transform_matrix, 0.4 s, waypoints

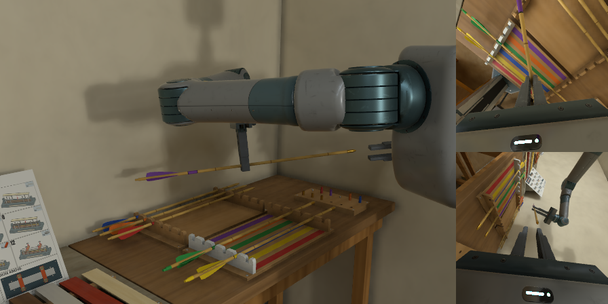R 531 -172 240, 29 95 -8, -10 12 99, 24. L 621 228 211, -17 -5 -98, 95 -26 -15, 7. Base. Camera -620 803 581, 90 -38 -23, -39 -92 0
right matrix: -0.951 -0.095 0.294 0.531 0.283 0.115 0.952 -0.172 -0.125 0.989 -0.082 0.240; gripper: 0.024
left matrix: 0.244 0.955 -0.170 0.621 0.965 -0.256 -0.052 0.228 -0.093 -0.152 -0.984 0.211; gripper: 0.007
base: 0.000 0.000 0.000

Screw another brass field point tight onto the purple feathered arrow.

right matrix: -0.913 -0.325 0.246 0.523 0.199 0.172 0.965 -0.162 -0.356 0.930 -0.092 0.254
left matrix: 0.245 0.955 -0.170 0.621 0.965 -0.257 -0.052 0.228 -0.093 -0.152 -0.984 0.211; gripper: 0.000
base: 0.000 0.001 0.000
